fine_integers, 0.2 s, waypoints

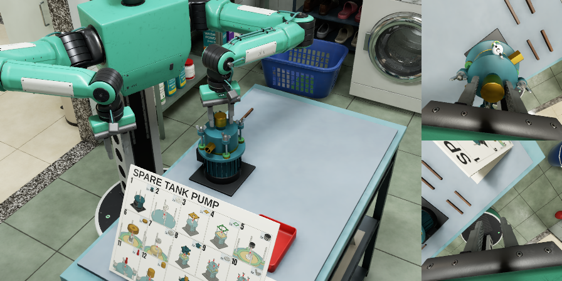R 518 -313 260, -1 -1 -100, -16 -99 1, 32. L 528 18 225, 0 0 -100, -38 -93 0, 48. Base. Camera 1564 -676 1123, -67 42 -61, 56 83 -4
51768,-31320,26047,31228,-2515,-168,3157,52775,1777,22513,-30787,6025,-11,4817,0,0,0

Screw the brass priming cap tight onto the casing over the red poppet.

51756,-31309,26040,31228,-2514,-167,3157,52771,1772,22604,-31311,-1608,-43,4817,-2,-1,-2
